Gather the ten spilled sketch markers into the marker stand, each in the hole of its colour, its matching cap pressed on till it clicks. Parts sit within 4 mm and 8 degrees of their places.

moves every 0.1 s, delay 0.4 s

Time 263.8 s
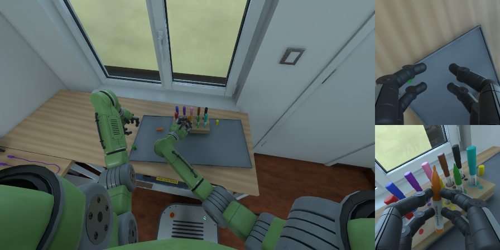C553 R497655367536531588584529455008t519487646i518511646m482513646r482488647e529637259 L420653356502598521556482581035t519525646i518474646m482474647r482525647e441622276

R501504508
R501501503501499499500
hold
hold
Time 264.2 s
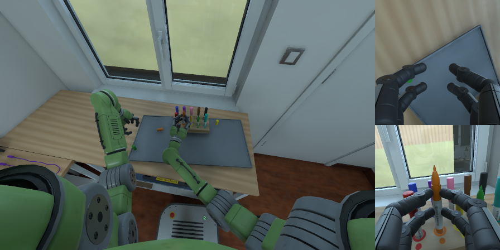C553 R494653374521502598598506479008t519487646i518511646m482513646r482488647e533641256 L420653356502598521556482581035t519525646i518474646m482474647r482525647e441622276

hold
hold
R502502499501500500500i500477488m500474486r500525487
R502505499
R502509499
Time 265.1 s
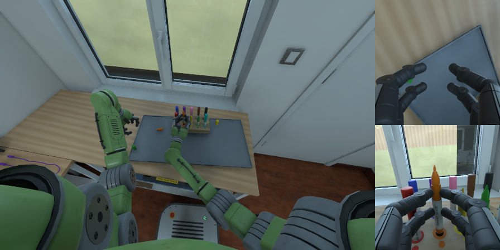C553 R494656376519499598598505481008t519487646i518511646m482512646r482488647e533642257 L420653356502598521556482581035t519525646i518474646m482474647r482525647e441622276

R501512499
R501506499
R501501499
hold
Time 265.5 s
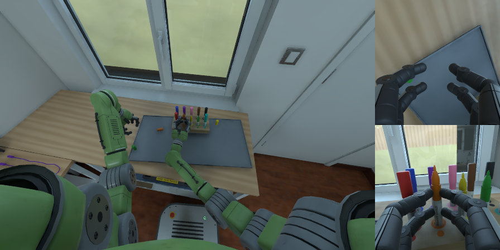C553 R494663375519499598598505481008t519487646i518511646m482512646r482488647e532642258 L420653356502598521556482581035t519525646i518474646m482474647r482525647e441622276

hold
R501500499t500509496i500488495m500486494r500513494 Lt500501500i500499500m500499500r500501500
Rt500499500i500499500m500499500r500501500
Ri500501500m500501500r500499500
R500498497t500499500i500502500m500502500r500499500
R499497489t500499500i500502500m500502500r500499500
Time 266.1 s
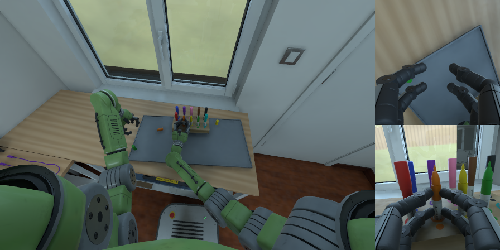C553 R494665375519499598598505481008t519487646i518511646m482512646r482488647e531643259 L420653356502598521556482581035t519525646i518474646m482474647r482525647e441622276

R500496480499500500500t500498500i500502500m500502500r500498500
R512494475495503502500t500492500i500509500m500508500r500491500
R528490475489508504500t500491500i500511500m500510500r500489500
R542488479480514508500i500510500r500491499
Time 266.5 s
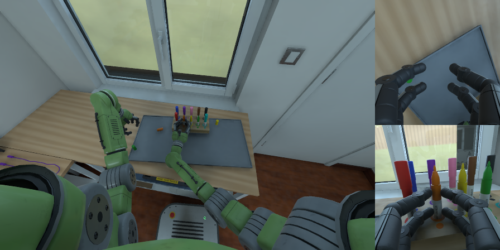C553 R494665375519499598598505481012t519485647i518513647m482515647r482486647e532643259 L420653356502598521556482581037t519526646i518474646m482473647r482526647e441622276

R551488483472519513500 L501500499500500502500
R554489485470519516500 L503502497502498509500
R555490487472518517500r500499500 L506505494504497518500
R557490488475517518500 L509509490507495528500
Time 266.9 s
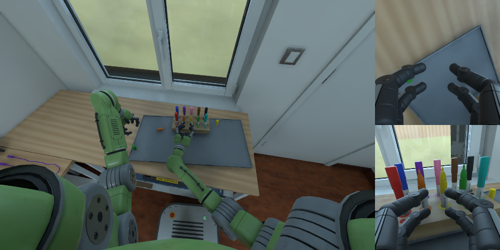C553 R502663365526511596596506473028t519477647i518521647m482522647r482478647e538644251 L420653356502598521556482581037t519526646i518473646m482473647r482526647e441622276

R558490488477516520500 L509512487510494535500
R559491489479515521500 L508513481513496536500
R559491490480514521500 L504513476515499535500
R560492490482514522500 L498514472516503530500
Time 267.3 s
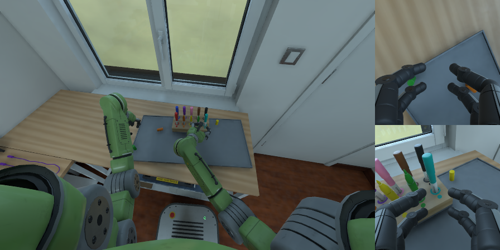C553 R525660358541555573583510446034t519475647i518525647m482525647r482475646e542638249 L421654355484596524556489582037t519526646i518473646m482473647r482526647e445625272

R560492491484514524500 L493513470516506523500
R560493491485513524500 L493513475512506514500
R560493491487512523500 L495512484507505508500
R559495491493508515500 L498508493503502504500
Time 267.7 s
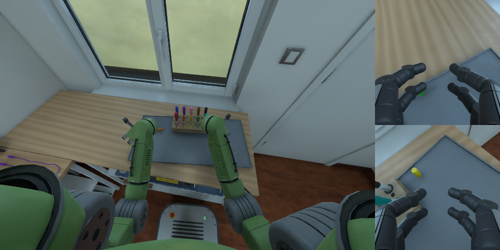C553 R549657353530585544566514427034t519475647i518525647m482525647r482475647e545632254 L421659347439569539555501584037t519526646i518473646m482473647r482526647e452636252

R558496491497504507500
R551496491 L500500498500500501500
R542497491500501500500
R531499493
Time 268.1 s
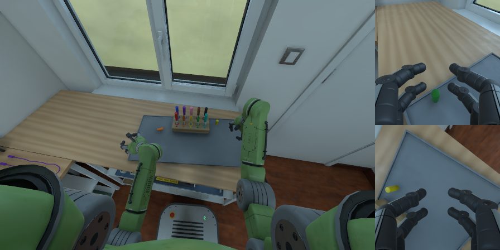C553 R574655349504597522546518413034t519475647i518525647m482525647r482475647e555624265 L418664339432550553561500579037t519526646i518473646m482473647r482526647e450640231

R522500496
R512500498
hold
hold
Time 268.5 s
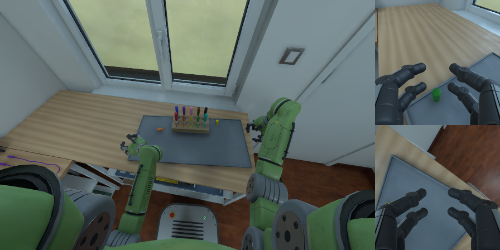C553 R596654345500598521544519412034t519475647i518525647m482525647r482475647e565620267 L418664339431549554561500579037t519526646i518473646m482473647r482526647e449640229

hold
hold
hold
R498500499
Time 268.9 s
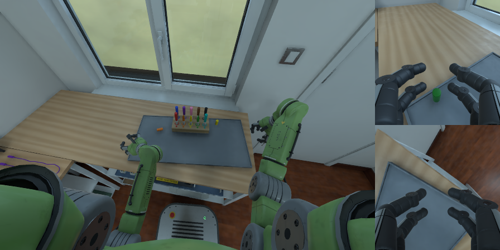C553 R599654345501598521544519412034t519475647i518525647m482525647r482475647e566620268 L418664339431549553561500579037t519526646i518473646m482473647r482526647e449640229

hold
R499499499
hold
hold
L499511499t500497500i500502500m500503500r500497500
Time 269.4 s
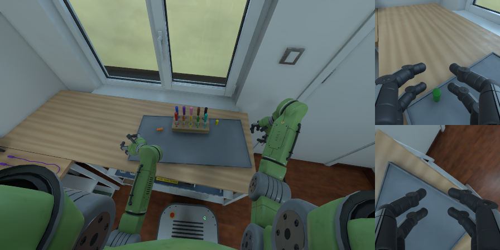C553 R599654345501598521544519412034t519475647i518525647m482525647r482475647e565620268 L418664339431549553561500579037t519526646i518473646m482473647r482526647e449640229

L499522499501500500500t500495500i500505500m500505500r500494500
L499523499m500505500
L500517500t500495500i500505500m500505500r500494500
L500510500t500495500i500505500m500505500r500494500
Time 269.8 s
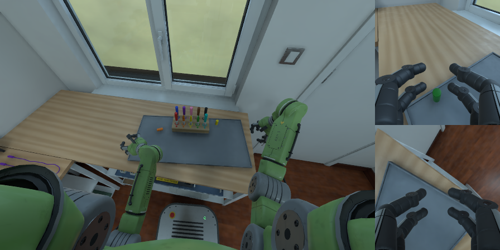C553 R599654345501598521544519412034t519475647i518525647m482525647r482475647e565620268 L418665339431549554561500579037t519526646i518473646m482473647r482526647e449640229

L500504499t500495500m500505500r500494500
Lt500495500i500504500m500505500r500494500
L500500499t500495500i500505500m500505500r500494500
Lt500495500m500505500r500494500
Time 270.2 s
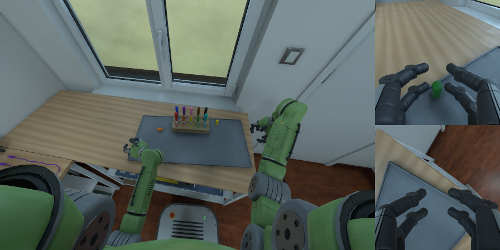C553 R599654345501598521544519412034t519475647i518525647m482525647r482475647e565620267 L418674339431548554561500579026t519520646i518479646m482479647r482520647e449641229

Lt500495500i500505500m500500499r500499499
Lt500495500i500505500m500500499
Lt500495500i500505500r500500499
Lt500495500i500505500
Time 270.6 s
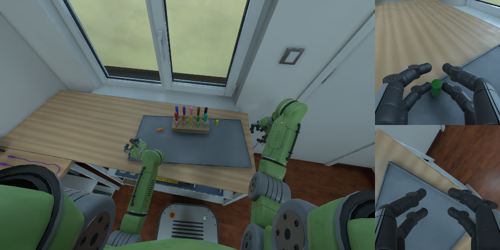C553 R599654345501598521544519412034t519475647i518525647m482525647r482475647e565620268 L418674339431548554561500579014t519514646i518484646m482483647r482514647e449642229

Lt500495500i500505500
Li500505500
L500498499i500505500
L500493499t500497498i500506497m500506498r500493497
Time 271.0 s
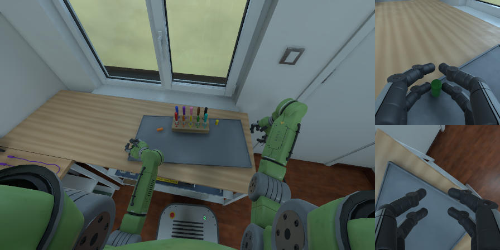C553 R599654345501598521544519412034t519475647i518525647m482525647r482475647e565620268 L418674339431548554561500579003t519508646i518489647m482482647r482515647e449642229

L502487500i500505497r500494498
L514482505499505500500t500496498i500505497m500506498r500493498
L529478511499511500500
L541478516499515500500
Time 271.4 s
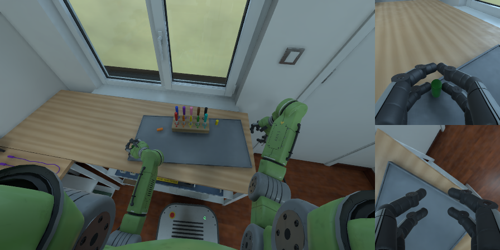C553 R599654345501598521544519412034t519475647i518525647m482525647r482475647e565620268 L418674339431548554561500579000t519505647i518492647m482482647r482515647e449642229

L547479520500517499500
L550480521500518498500
L550480521500518499500
L551480520500518499500
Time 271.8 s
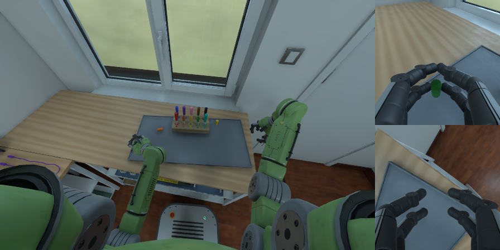C553 R599654345501598521544518412034t519475647i518525647m482525647r482475647e565620268 L427666342437549560569500572000t519505646i518492646m482483646r482513647e448640230

L552482519499518499500i500504498
L552482519500518500500
L552482518500518500500
L552480518500518499500
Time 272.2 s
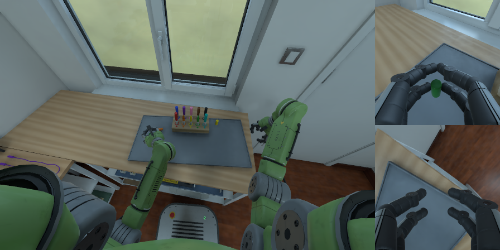C553 R599654345501598521544518412034t519475647i518525647m482525647r482475647e565620267 L449657352455550574585500552000t519505646i518492646m482483646r482513647e448640235

L551479518501518499500t500498498
L551480518501517499500
L551481519501517499500
L552481519501518500500t500497499
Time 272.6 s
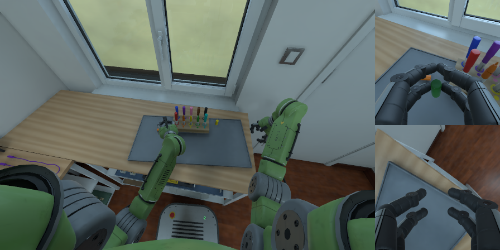C553 R599654345501598521544518412034t519475647i518525647m482525647r482475647e565620267 L472650360475551582596500529000t519505646i518492646m482483646r482513647e451639243

L551482518501517500500
L546484516501515500500
L538487514501513500500
L527494512501509499500
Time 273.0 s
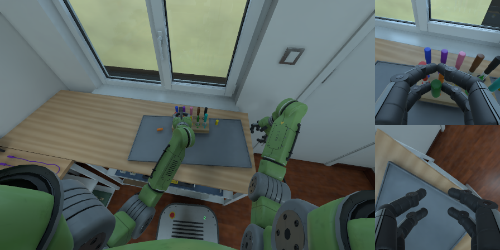C553 R598654345501598521544519412034t519475647i518525647m482525647r482475647e565620267 L495642368496550587600500505000t519505646i518492646m482483646r482513647e457638252

L517501510501506499500
L508502506t500498499
hold
hold
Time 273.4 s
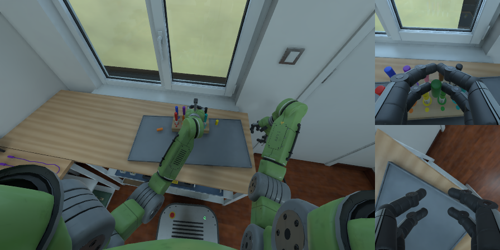C553 R598654345501598521544519412034t519475647i518525647m482525647r482475647e565620267 L514636375513549586599501485000t519505646i518492646m482483646r482513647e464635262

Li500503499
hold
hold
L498499500
hold
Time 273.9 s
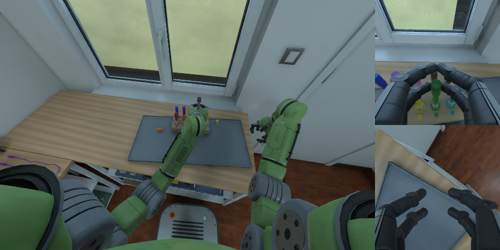C553 R598654345501598521544519412034t519475647i518525647m482525647r482475647e565620267 L517637377517548586598500481000t519505646i518492646m482483646r482513647e466634264

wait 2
L499504499
L500508500499500500500
L500513500
L499515500
L499517499
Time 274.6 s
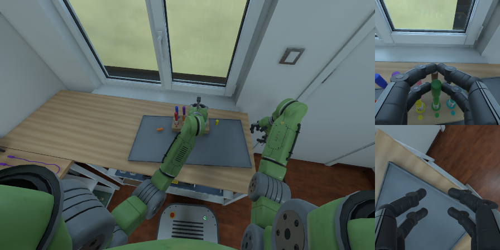C553 R598654345501598521544519412034t519475647i518525647m482525647r482475647e565620267 L517636378517548586598500481000t519505646i518492646m482483646r482513647e466634264

L499516498502500499500
L498512496514499497500i500504498
L497509494526499495500
L497507492529500494500
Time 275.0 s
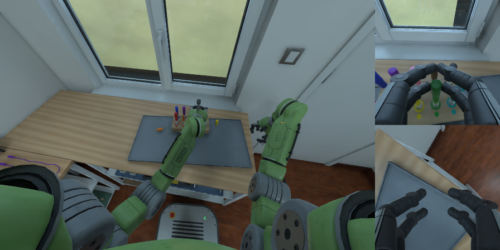C553 R598654345501598521544519412034t519475647i518525647m482525647r482475647e565620267 L517642378516549586598500481000t519505646i518492646m482483646r482513647e465635264

L498508492527501494500
L500511493522501495500
L501518495512501497500
L500522497
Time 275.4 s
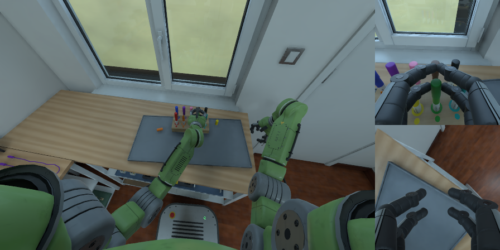C553 R598654345501598521544519412034t519475647i518525647m482525647r482475647e565620267 L516647377517531593598500483000t519505646i518492646m482483646r482513647e461641257

L498522498
L496524497t499493497i500510496m500512496r500488495
L496523498498500501500t499487493i500519490m500521491r500479490
Lt499484491i500523487m500526488r500475487
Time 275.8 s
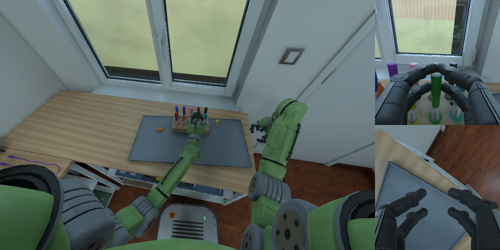C553 R598654345501598521544519412034t519475647i518525647m482525647r482475647e565620268 L517650375519501598598498481000t519505646i518492646m482483646r482513647e458648253

Lm500525489
Lt499484492
Li500524487r500476488
L497518498t499486493i500522489m500523490r500478489
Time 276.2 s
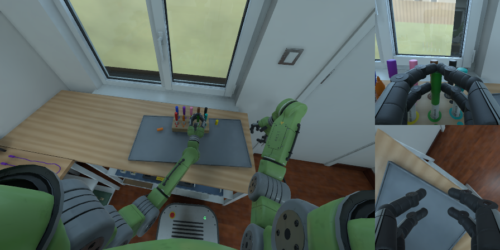C553 R599654346501598522544519412034t519475647i518525647m482525647r482475647e565621269 L517652376519497598598498481000t519504646i518493646m482484646r482512646e458649255

L497506499t499498497i500509495m500512495r500489495
L498497501t499515501i500490500m500497500r500506500
L499495501t499522501i500481501m500490501r500514501
L499494496i500479502m500488501r500514501
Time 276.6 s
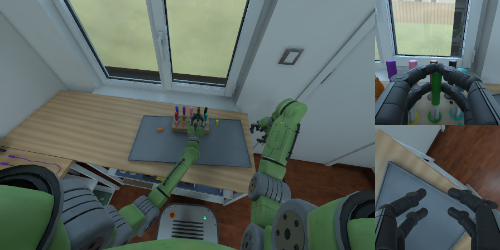C553 R599654346501598522544519412034t519475647i518525647m482525647r482475647e565621269 L517652376519497598598499481000t520503645i518493646m482484646r482512646e458649254

L497494486t500512501i500481502m500490501
L496491476t500504500i500491500m500496500r500504500
L497481472i500498500m500499500
L506474475500498500500i500502500m500501500
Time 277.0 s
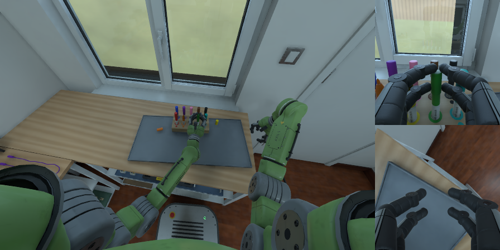C553 R598654345501598521544518412034t519475647i518525647m482525647r482475647e565620267 L517651375519501598598499481010t519515646i518488645m482481646r482516646e458648252

L524474483500494500500
L539484494499490500500
L546499508497487501500
L546511519491485501500
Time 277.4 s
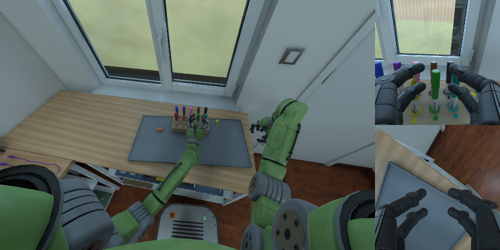C553 R598654345501598521544519412034t519475647i518525647m482525647r482475647e565620267 L516646367519501598598499481039t519526647i518471647m482472647r482526647e454648247

L541517526481486500500
L535522528473489498500
L529527530471493497500
L523529530475497498500
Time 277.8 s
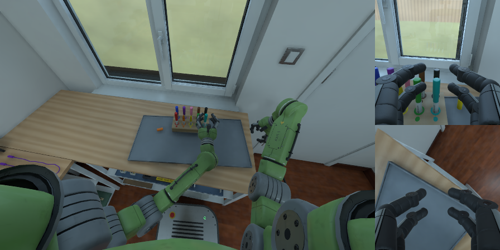C553 R599654345501598521544518412034t519475647i518525647m482525647r482475647e565620268 L530641365506503600600499494037t519526647i518474647m482473647r482526647e465645255

L516528527484499498500
L509525522492500498500
L505520516497501499500
L502513510
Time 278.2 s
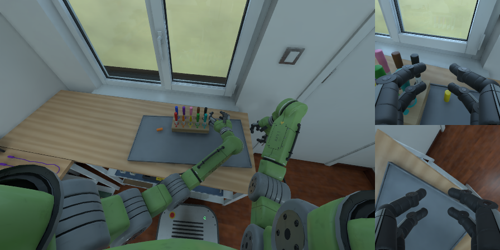C553 R598654345501598521544519412034t519475647i518525647m482525647r482475647e565620267 L545651376489535593599500512037t519526647i518474647m482473647r482526647e489632272

L500506504
hold
hold
L498512500t500498500i500502500m500502500r500498500
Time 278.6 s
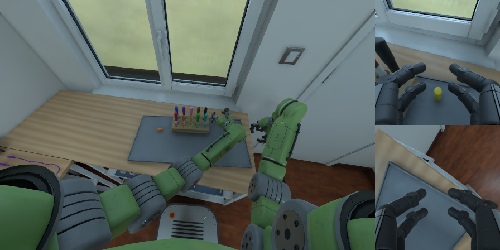C553 R598654345501598521544519412034t519475647i518525647m482525647r482475647e565620267 L550662386488548587599500514037t519526647i518474647m482473647r482526647e498623283

L498523500t500495500i500505500m500506500r500495500
L498524500i500505500
L499516499t500495500i500505500m500506500r500495500
L499509499t500495500i500505500m500506500r500495500
